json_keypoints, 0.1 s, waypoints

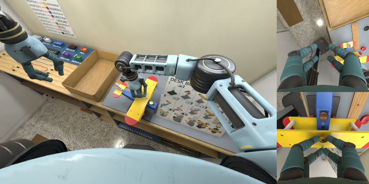R 417 12 211, -13 -36 -92, 94 -33 0, 16, tips 18 -15 130, 19 17 131, -19 7 127, -19 -5 127. L 360 357 416, 0 0 -100, 80 -60 0, 26, tips 19 21 131, 19 -21 131, -19 -21 131, -19 21 131. Base. Head 5 57. Camera 125 9 693, 54 4 -84, 8 -100 0
{"right": {"points": [433.1, 55.1, 321.5, 400.3, 17.7, 210.8, 434.5, 5.6, 210.7], "thumb": [18.4, -15.5, 130.2], "index": [18.6, 17.0, 131.0], "middle": [-18.6, 6.7, 127.3], "ring": [-18.6, -4.6, 126.8]}, "left": {"points": [359.9, 357.3, 535.7, 378.1, 343.3, 415.7, 341.2, 371.2, 415.8], "thumb": [18.6, 21.0, 130.6], "index": [18.6, -21.5, 131.0], "middle": [-18.6, -20.7, 131.0], "ring": [-18.6, 20.5, 130.7]}, "base": [0.0, 0.0, 0.000], "head": [0.080, 0.998]}

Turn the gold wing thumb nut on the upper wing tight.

{"right": {"points": [448.1, 42.3, 321.4, 403.7, 25.1, 210.8, 416.2, 7.0, 210.7], "thumb": [18.4, -2.0, 124.7], "index": [18.6, -6.9, 120.3], "middle": [-18.6, -4.4, 121.6], "ring": [-18.6, 6.3, 121.0]}, "left": {"points": [359.3, 356.8, 536.1, 377.5, 342.8, 416.1, 340.6, 370.7, 416.2], "thumb": [18.6, 20.9, 130.3], "index": [18.6, -22.1, 131.2], "middle": [-18.6, -19.9, 130.8], "ring": [-18.6, 20.1, 130.5]}, "base": [0.0, -0.1, 0.000], "head": [0.071, 0.997]}
